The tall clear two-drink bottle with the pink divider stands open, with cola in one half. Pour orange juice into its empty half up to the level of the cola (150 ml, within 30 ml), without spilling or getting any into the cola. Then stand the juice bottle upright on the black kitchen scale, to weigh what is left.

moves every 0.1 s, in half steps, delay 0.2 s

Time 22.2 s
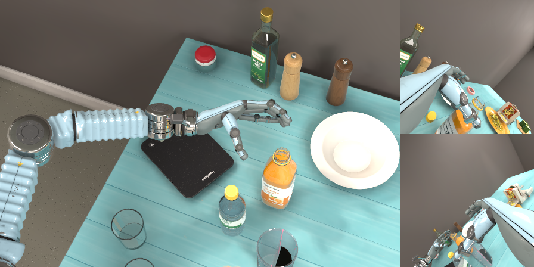C560 R513738302460524589591501541108t516523626i525655627m507655627r489656622l472656603e477785199 L520780411563522426423504436108t516477626i525345627m507345627r489344622l472344603e392759399

L508512493500502500500
L514526487501506498500
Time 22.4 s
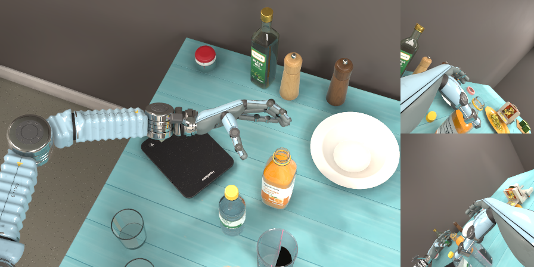C560 R513738302460524589591501541108t516523626i525655627m507655627r489656622l472656603e477785199 L520780411563522426423504436108t516477626i525345627m507345627r489344622l472344603e392758399

L521546482503510499500
L526564476502514501500
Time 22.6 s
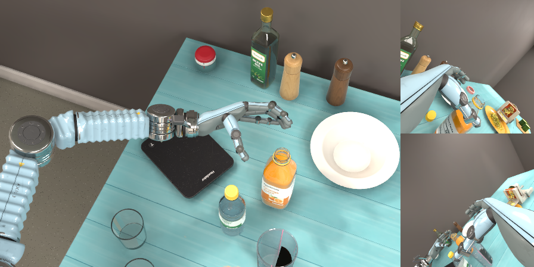C560 R513738302460524589591501541108t516523626i525655627m507655627r489656622l472656603e477785199 L521782410562522425422504437108t516476626i525346627m507346627r489345622l472344603e393759399

L527574474500518500500
L526578473501520498500
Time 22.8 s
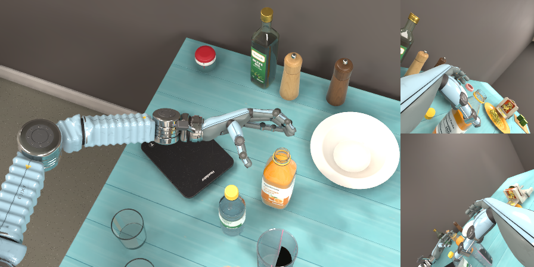C560 R513738302460524589591501541108t516523626i525655627m507655627r489656622l472656603e477785199 L523788408559523422419505441108t516476626i525346627m507346627r489345622l472344603e396762399

L522580471503520499500
L518578471503520499500
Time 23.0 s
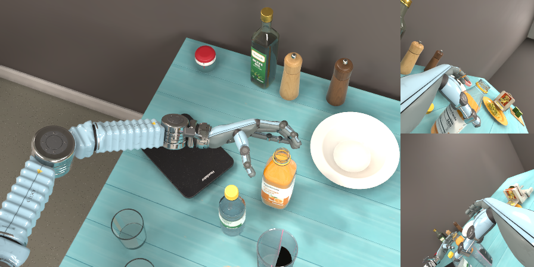C560 R513738302460524589591501541108t516523626i525655627m507655627r489656622l472656603e477785199 L526797405552522418415505447108t516476626i525346627m507346627r489345622l472344603e402767397

L512568473502518501500
L510558476502516501500
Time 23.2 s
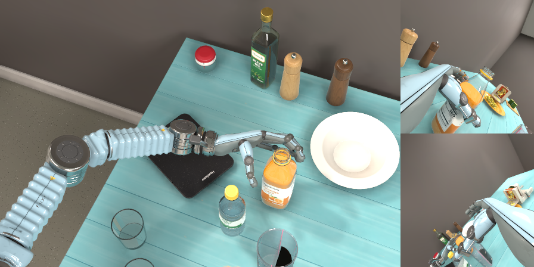C560 R513738302460524589591501541108t516523626i525655627m507655627r489656622l472656603e477785199 L528805401546523414411506454108t516476626i525346627m507346627r489345622l472344603e409773394

L507540483502512501500
L504526488502508501500
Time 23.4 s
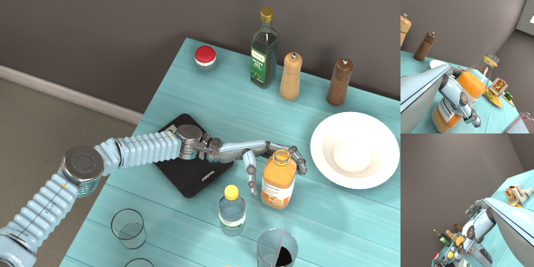C560 R514738302460524589591501541108t516523626i525655627m507655627r489656622l472656603e477785199 L529813398539523411408506461108t516476626i525346627m507346627r489345622l472344603e415779390

L500512496
R498498499
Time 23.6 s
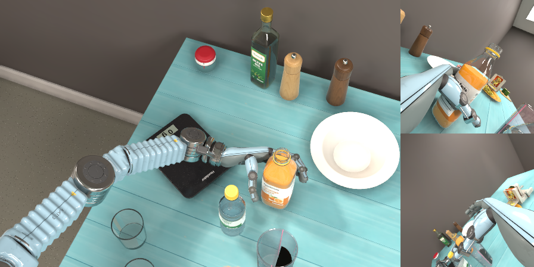C560 R514738302460524589591501541108t516523626i525655627m507655627r489656622l472656603e477785199 L529817396535524410407506465108t516476626i525346627m507346627r489345622l472344603e421783386

L499498502500500500500
hold
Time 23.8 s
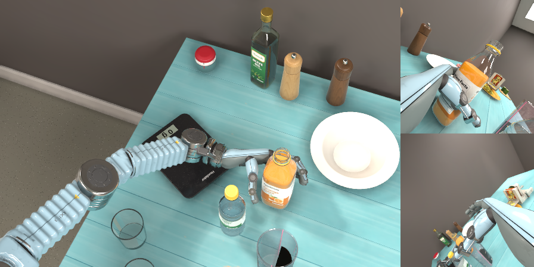C560 R513738302460524589591501541108t516523626i525655627m507655627r489656622l472656603e477785199 L529818396535524409406507466108t516476626i525346627m507346627r489345622l472344603e423784385

hold
Lt500495500i500505500m500505500r500505500l500503502
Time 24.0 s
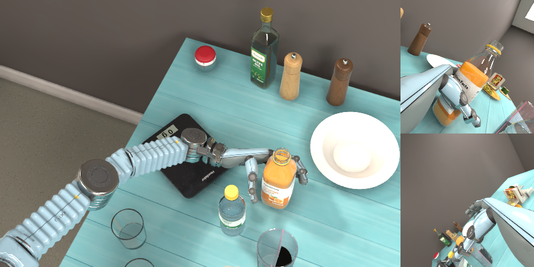C560 R513738302460524589591501541108t516523626i525655627m507655627r489656622l472656603e477785199 L529818396534524409406507466108t516476626i525346627m507346627r489345622l472344603e423784385

hold
Lt500495500i500505500m500505500r500505500l500503502
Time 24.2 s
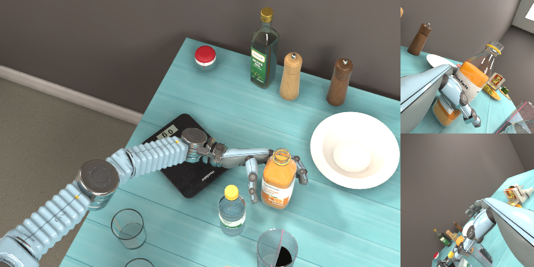C560 R513738302460524589591501541108t516523626i525655627m507655627r489656622l472656603e477785199 L529818396534524409406506466108t516476626i525346627m507346627r489345622l472344603e423784384

Lt500497502i500505500m500505500r500505500l500506501
Lt500496501i500505500m500505500r500505500l500506501
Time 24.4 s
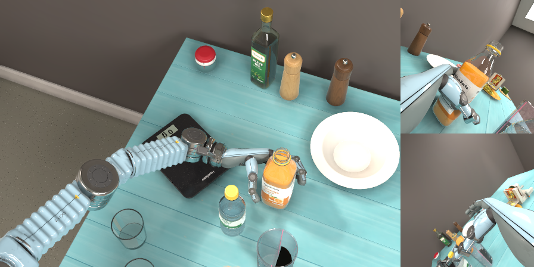C560 R513738302460524589591501541108t516523626i525655627m507655627r489656622l472656603e477785199 L529818396534524409406506466104t516472626i525351627m506350627r489350622l472347605e423784384

Lt500494500i500505500m500505500r500505500l500505500
Li500505500m500505500r500505500l500504499
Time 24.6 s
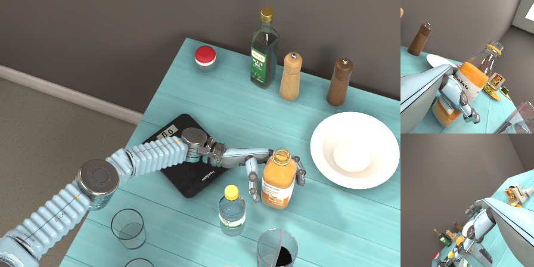C560 R513738302460524589591501541108t516523626i525655627m507655627r489656622l472656603e477785199 L529818396535524409406506466100t516470628i525354627m506353627r489353622l472352607e423784384

Li500505500m500505500r500505500l500504499
Li500505500m500505500r500505500l500504500
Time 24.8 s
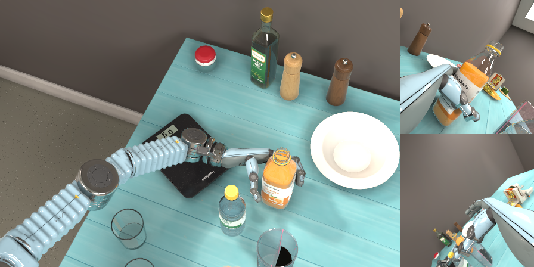C560 R513738302460524589591501541108t516523626i525655627m507655627r489656622l472656603e477785199 L529818396535524409406506466092t516466628i525357627m506356627r489356622l472355607e423784384

Lt500496499i500505500m500505500r500505500l500505500
Lt500502499i500505500m500505500r500500501l500505500
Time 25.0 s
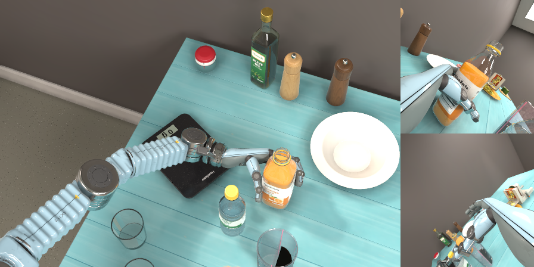C560 R513738302460524589591501541108t516523626i525655627m507655627r489656622l472656603e477785199 L529818396535524409406506466089t516466628i525360627m506360627r489359622l472358606e423784384

Li500505500m500505500l500505500
Li500505500m500505500l500499500
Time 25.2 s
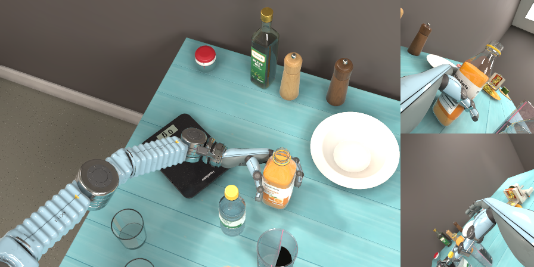C560 R513738302460524589591501541108t516523626i525655627m507655627r489656622l472656603e477785199 L529818396535524409406507466085t516465627i525364627m506363627r489361622l473361606e423784384

Li500505500m500505500r500499499
Lt500499500i500500501m500500501l500501500
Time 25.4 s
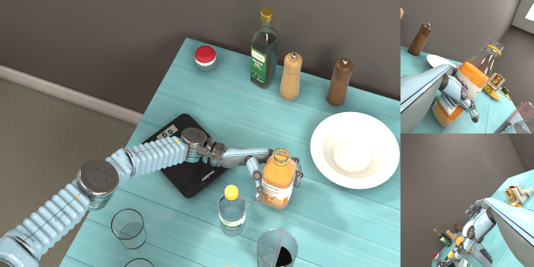C560 R513738302460524589591501541108t516523626i525655627m507655627r489656622l472656603e477785199 L529818396535524409406507466085t516468626i525367627m506366627r489360623l472363606e423784384

Lt500494501i500502500m500501500l500501500
Lt500490502i500505500m500502500r500502500
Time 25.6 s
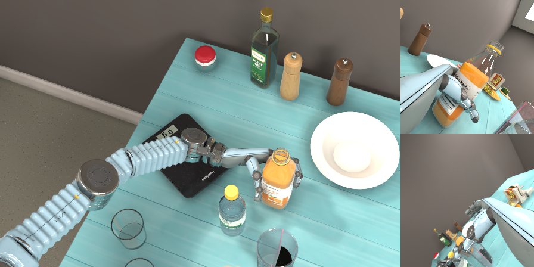C560 R513738302460524589591501541108t516523626i525655627m507655627r489656622l472656603e477785199 L529818396535524409406507466083t516468626i525369627m506368627r489359622l472361606e423784384

Lt500489502i500508500m500504499r500503501l500501501
Lm500505500
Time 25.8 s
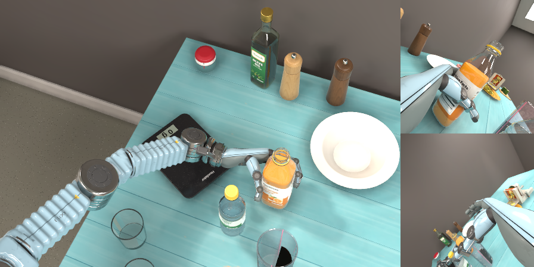C560 R513738302460524589591501541108t516523626i525655627m507655627r489656622l472656603e477785199 L529818396535524409406507466082t516466627i525368627m506367627r489359622l472362606e423784384

Lt500491501i499509501m500506500r500502500l500502501
Lm500506500r500502500
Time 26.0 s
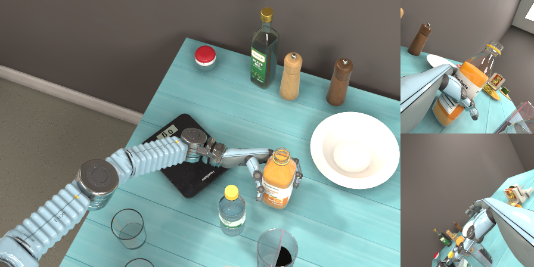C560 R513738302460524589591501541108t516523626i525655627m507655627r489656622l472656603e477785199 L529818396535524409406507466077t516463627i525369627m506368627r489361623l472362606e423784385

hold
Lr500502500
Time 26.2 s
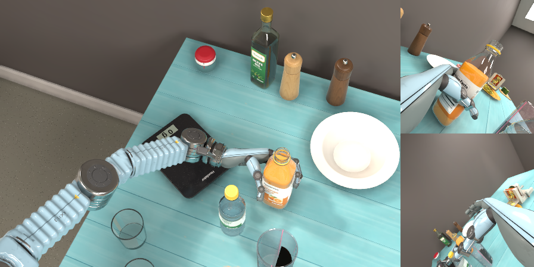C560 R513738302460524589591501541108t516523626i525655627m507655627r489656622l472656603e477785199 L529818396535524409406507466075t516462628i525370627m506368627r489362623l472363607e423784385

hold
L502490501
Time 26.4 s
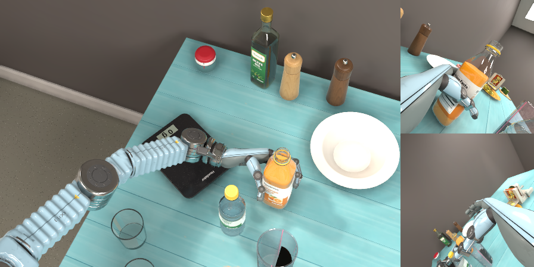C560 R513738302460524589591501541108t516523626i525655627m507655627r489656622l472656603e477785199 L529818396535524409406507466075t516461628i524370627m506369627r489362623l472363607e423784385

L504478502504502500500
L506462501513506498500
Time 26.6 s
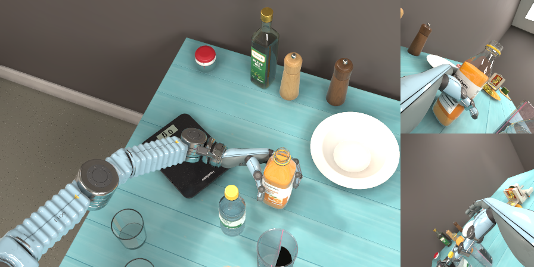C560 R513738302460524589591501541108t516523626i525655627m507655627r489656622l472656603e477785199 L529818396535524409406507466075t516461628i524370627m506369627r489362622l472363607e423784385

L509450500520508497500
L509452500526510498500
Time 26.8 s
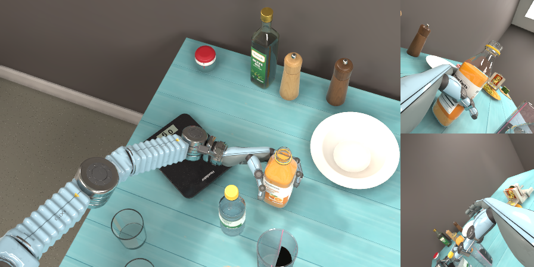C560 R514738302460524589591501541108t516523626i525655627m507655627r489656622l472656603e477785199 L530816396534527410406507467075t515461628i524370627m506369627r489362622l472363607e423783385

L507460499529512497500
L506468497529512497500
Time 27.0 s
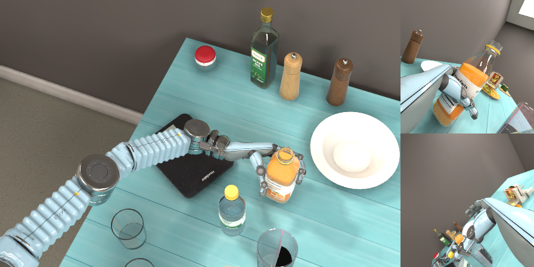C560 R514738302460524589591501541108t516523626i525655627m507655627r489656622l472656603e477785199 L531811396531534411405511471075t515461628i524370627m506369627r489362622l472363607e424780385

L506472494529512497500
L504474493529512497500
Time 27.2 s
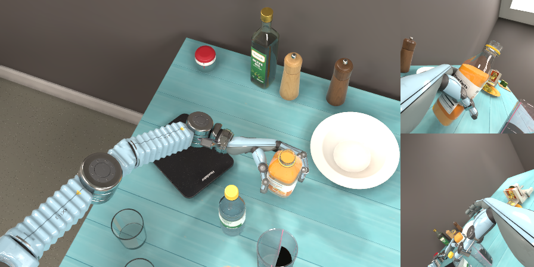C560 R514738302460524589591501541108t516523626i525655627m507655627r489656622l472656603e477785199 L531808396527543414404515477075t515461628i524370627m506369627r489362622l472363607e427777385

L503476490530512498500
L501476489530512498500
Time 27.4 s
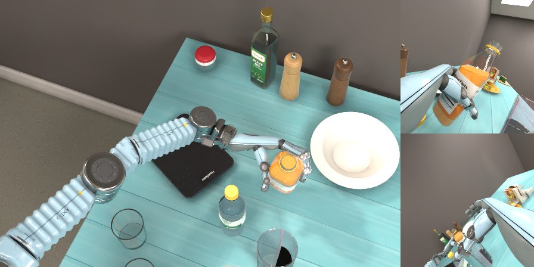C560 R514738302460524589591501541108t516523626i525655627m507655627r489656622l472656603e477785199 L532806396524552418403518483075t515461628i524370627m506369627r489362622l472363607e429774384

L499476488529512497500
L499478488529512497500
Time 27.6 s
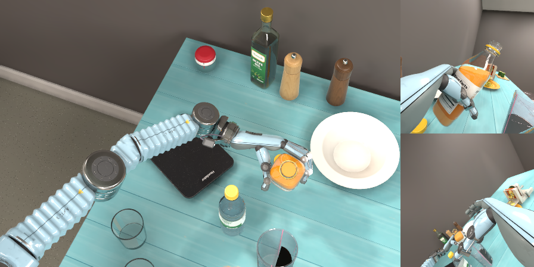C560 R514738302460524589591501541108t516523626i525655627m507655627r489656622l472656603e477785199 L532805395520561423403520490075t515461628i524370627m506369627r489362622l472363607e430772384

L498478487529512497500
L498478487529512497500
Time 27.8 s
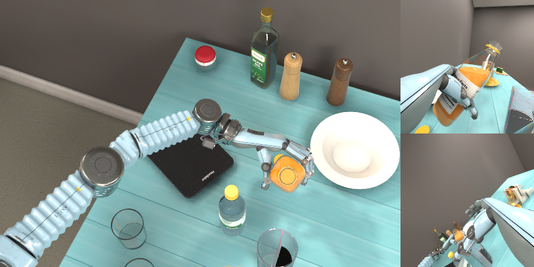C560 R514738302460524589591501541108t516523626i525655627m507655627r489656622l472656603e477785199 L532803394517568429402522497075t516461628i524370627m506369627r489362622l472363607e429768385

L499480486530512498500
L497480485530512498500
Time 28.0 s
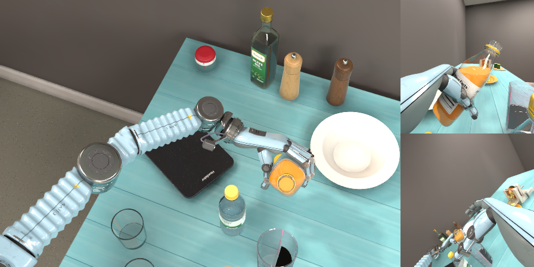C560 R514738302460524589591501541108t516523626i525655627m507655627r489656622l472656603e477785199 L532802393515576436403523504075t516461628i524370627m506369627r489362622l472363607e429765386

L498478483529512497500
L497480485529512497500
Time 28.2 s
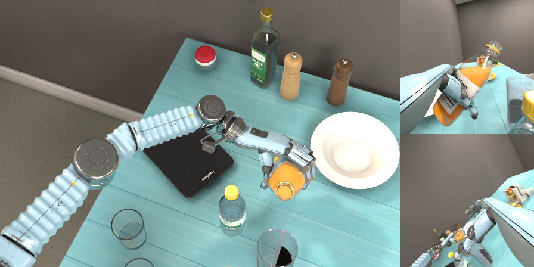C560 R514738302460524589591501541108t516523626i525655627m507655627r489656622l472656603e477785199 L532801391513582445403522511075t516461628i524370628m506369627r489362622l472364607e428762386

L495480484529512497500
L495480484529512497500
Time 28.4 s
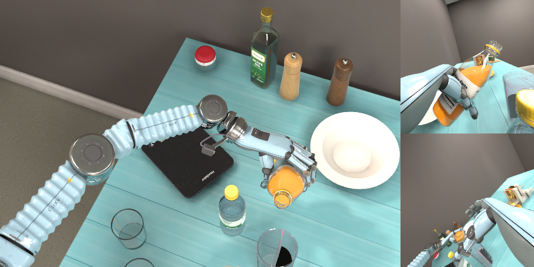C560 R514738302460524589591501541108t516523626i525655627m507655627r489656622l472656603e477785199 L532800390511588453404522518075t516461628i524370628m506369627r489362622l472364607e427758387

L495482484526512498500
L496484486522510498500
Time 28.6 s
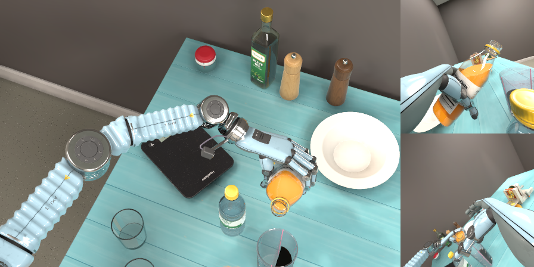C560 R514738302460524589591501541108t516523626i525655627m507655627r489656622l472656603e477785199 L531798389510592463405520525075t516461628i524370628m506369628r489363623l472364607e426755388

L497488489516508499500
L498490495510504498500
